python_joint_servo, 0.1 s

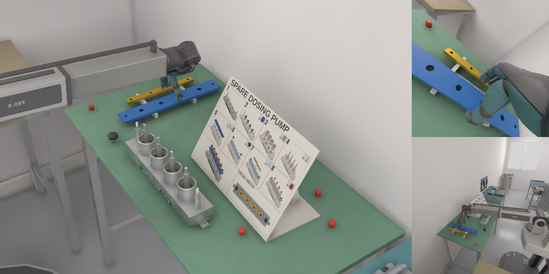R joints -4 84 299 37 -84 -93, 802 168 60, 1 -1 -100, -5 100 -1, 82, tips 15 -1 122, 21 96 121, 4 96 123, -13 96 120, -28 96 101. Torso joints 695. Base. Camera 86 -1389 1220, 38 68 -63, 87 -49 -1
arm.servo_j([-0.076, 1.464, 0.299, 0.643, -1.468, -1.621])
arm.gripper.move(0.082)
arm.move_thumb(0.015, -0.001, 0.122)
arm.move_index(0.021, 0.096, 0.121)
arm.move_middle(0.004, 0.096, 0.123)
arm.move_ring(-0.013, 0.096, 0.120)
arm.move_little(-0.028, 0.096, 0.101)
torso.move(0.695)
base.move(0.000, 0.000, 0.000)

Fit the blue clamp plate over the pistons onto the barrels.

arm.servo_j([-0.076, 1.461, 0.299, 0.643, -1.466, -1.622])
arm.gripper.move(0.081)
arm.move_index(0.021, 0.094, 0.122)
arm.move_middle(0.004, 0.095, 0.123)
arm.move_ring(-0.013, 0.095, 0.120)
arm.move_little(-0.028, 0.095, 0.102)
